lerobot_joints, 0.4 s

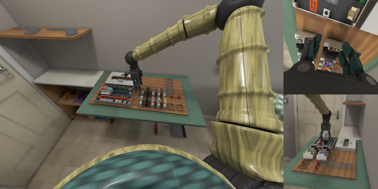R joints 127 24 44 105 -62 -67 -10, 706 -114 126, -5 -16 -99, 94 -35 1, 60. Torso joints 599. Base. Head -12 46. Camera 129 -17 628, 68 -14 -72, -21 -98 0
{"j1.pos": 127.1, "j2.pos": 24.1, "j3.pos": 43.6, "j4.pos": 105.4, "j5.pos": -62.5, "j6.pos": -67.0, "j7.pos": -10.3, "grip.pos": 53, "t1.pos": 598.6, "forward.pos": 0.0, "left.pos": 0.0, "turn_left.pos": 0.0, "pan.pos": -12.0, "tilt.pos": 46.0}

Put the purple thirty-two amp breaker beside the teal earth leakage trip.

{"j1.pos": 130.6, "j2.pos": 30.4, "j3.pos": 38.3, "j4.pos": 109.3, "j5.pos": -65.6, "j6.pos": -70.0, "j7.pos": -13.9, "grip.pos": 53, "t1.pos": 598.4, "forward.pos": 0.1, "left.pos": 0.0, "turn_left.pos": 0.0, "pan.pos": -12.0, "tilt.pos": 46.0}
